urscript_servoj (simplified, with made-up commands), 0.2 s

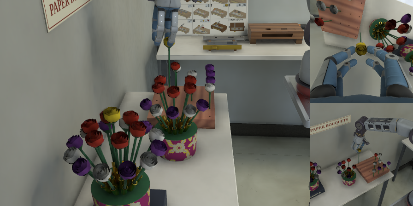R joints -24 18 91 -2 63 -81, 822 222 273, 14 3 -99, -27 96 -1, 24, tips 18 -20 147, 18 20 147, -18 19 146, -18 -19 146. Torso joints 370. Camera 705 1178 575, 14 -87 -47, -99 -13 -5
servoj([-0.4133, 0.3074, 1.5940, -0.0362, 1.0980, -1.4158])
rq_move(206)
set_thumb([0.018, -0.020, 0.147])
set_index([0.018, 0.020, 0.147])
set_middle([-0.018, 0.019, 0.146])
set_ring([-0.018, -0.019, 0.146])
set_torso([0.370])

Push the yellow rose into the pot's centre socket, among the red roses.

servoj([-0.5106, 0.3320, 1.5454, -0.0424, 1.1237, -1.3168])
rq_move(210)
set_thumb([0.018, -0.020, 0.146])
set_index([0.018, 0.019, 0.146])
